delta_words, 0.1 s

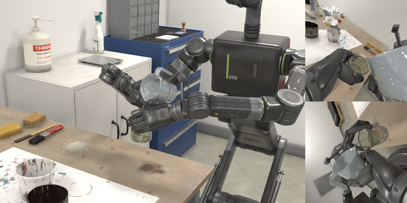R 38 425 1315, 93 -28 -22, 10 79 -61, 78, tips 15 2 124, 21 99 126, 4 91 126, -13 92 121, -28 94 107. L -19 509 1252, -42 53 73, 87 0 50, 66, tips 15 -10 125, 20 -92 127, 4 -91 125, -13 -89 121, -27 -90 109. Camera 658, 1 33 94, 100 -3 0

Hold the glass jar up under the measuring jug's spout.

R right 1 away 1 tipnear 2 tipleft 2 close 15t504548491i500484503m500485499r500498500 L up 1 close 15t502457488i500513501m500520497r500506500
